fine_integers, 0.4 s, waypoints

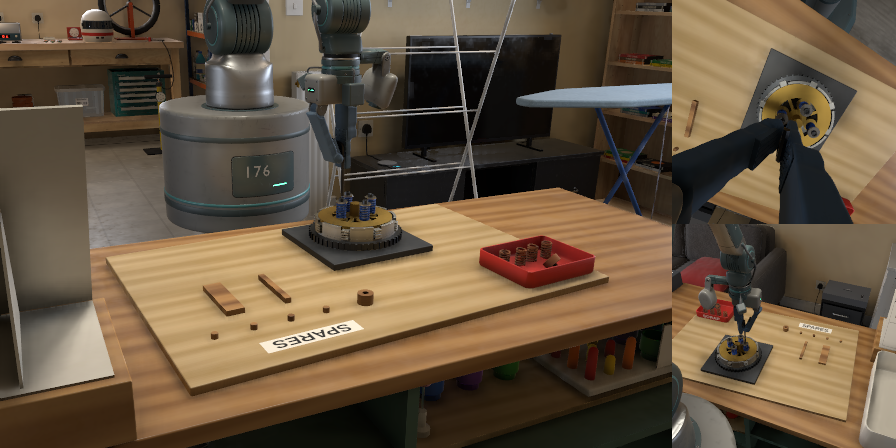R 482 4 167, 2 0 -100, -14 99 0, 4. Base. Camera 1462 -563 431, -82 47 -32, 49 87 1
48209,357,16727,-2147,31156,6,359,0,0,0

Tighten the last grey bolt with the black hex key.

48342,-169,16691,-11658,28995,46,0,-1,8,1
